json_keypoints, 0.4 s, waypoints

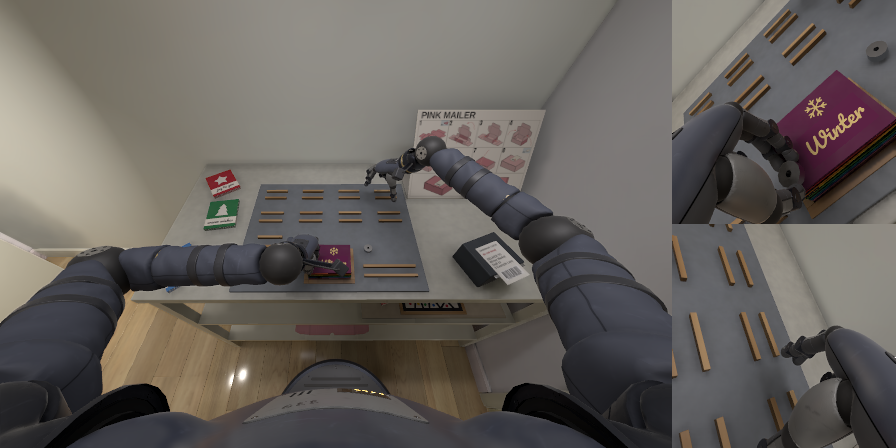R 680 -151 90, 1 1 -100, 71 70 2, 96, tips 15 -9 124, 24 102 126, 6 102 125, -10 40 66, -21 39 59. L 412 67 72, 0 1 -100, -99 14 0, 19, tips 16 -28 124, 24 -63 126, 6 -63 125, -10 -40 61, -21 -40 55. Base. Head 0 52. Camera 125 0 616, 61 0 -79, 0 -100 0
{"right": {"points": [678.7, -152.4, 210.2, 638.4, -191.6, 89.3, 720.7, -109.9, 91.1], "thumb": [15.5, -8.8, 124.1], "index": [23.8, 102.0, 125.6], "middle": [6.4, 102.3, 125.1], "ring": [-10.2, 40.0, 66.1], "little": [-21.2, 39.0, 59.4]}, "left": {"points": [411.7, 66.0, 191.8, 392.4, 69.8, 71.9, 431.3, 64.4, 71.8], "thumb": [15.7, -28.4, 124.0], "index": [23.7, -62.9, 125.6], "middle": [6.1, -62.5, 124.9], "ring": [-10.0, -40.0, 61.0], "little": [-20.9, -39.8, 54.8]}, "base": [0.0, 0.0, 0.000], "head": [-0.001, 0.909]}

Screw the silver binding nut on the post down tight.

{"right": {"points": [678.7, -152.4, 210.1, 638.3, -191.6, 89.4, 720.7, -110.2, 90.9], "thumb": [15.6, -8.8, 124.1], "index": [23.7, 102.3, 125.6], "middle": [6.4, 102.1, 125.0], "ring": [-10.2, 40.0, 66.2], "little": [-20.9, 39.0, 59.4]}, "left": {"points": [410.9, 65.6, 191.6, 403.2, 76.2, 71.7, 417.3, 56.2, 71.5], "thumb": [16.1, -35.7, 122.2], "index": [22.9, -58.2, 124.4], "middle": [6.1, -60.5, 123.9], "ring": [-10.0, -40.5, 58.8], "little": [-20.9, -39.7, 53.1]}, "head": [-0.001, 0.907]}
